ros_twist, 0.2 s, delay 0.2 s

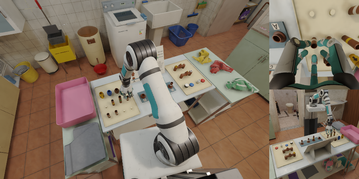R 568 126 95, -1 -1 -100, 73 68 -1, 41, tips 0 -28 146, 27 -9 146, 17 23 146, -16 23 146, -27 -9 146. Base. Camera 14 174 977, 56 -12 -82, -20 -98 0

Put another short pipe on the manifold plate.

twist: {linear: {x: 0.001, y: 0.002, z: 0.000}, angular: {x: 0.00, y: 0.00, z: 0.00}}
gripper: {position: 0.041}
thumb: {thumb_x: 0.000, thumb_y: 0.000, thumb_z: 0.000}
index: {index_x: 0.000, index_y: 0.000, index_z: 0.000}
middle: {middle_x: 0.000, middle_y: 0.000, middle_z: 0.000}
ring: {ring_x: 0.000, ring_y: 0.000, ring_z: 0.000}
little: {little_x: 0.000, little_y: 0.000, little_z: 0.000}
cmd_vel: {linear: {x: 0.000, y: 0.000}, angular: {z: 0.00}}
